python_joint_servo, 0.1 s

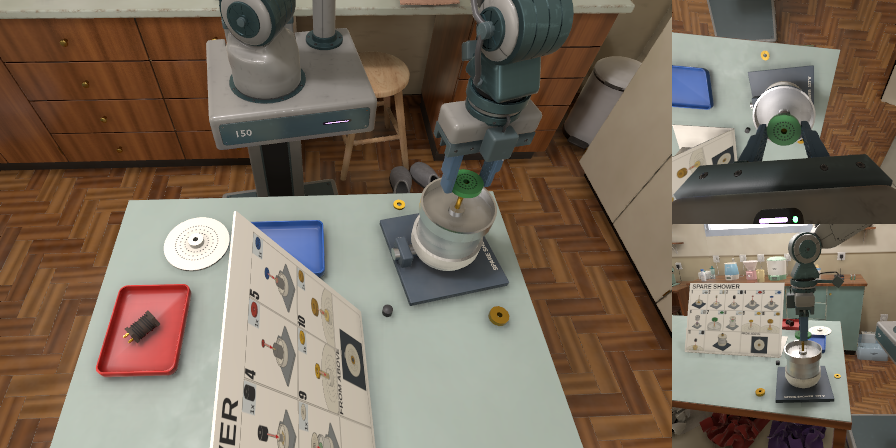R joints -57 31 -41 95 23 62 8, 522 243 185, 1 0 -100, -2 100 0, 47. Torso joints 526. Base. Camera 892 -24 627, -59 13 -80, 20 98 1
arm.servo_j([-0.999, 0.540, -0.716, 1.652, 0.393, 1.088, 0.147])
arm.gripper.move(0.047)
torso.move(0.526)
base.move(0.000, 0.000, 0.000)

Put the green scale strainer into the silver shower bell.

arm.servo_j([-0.995, 0.548, -0.711, 1.659, 0.399, 1.074, 0.143])
arm.gripper.move(0.042)
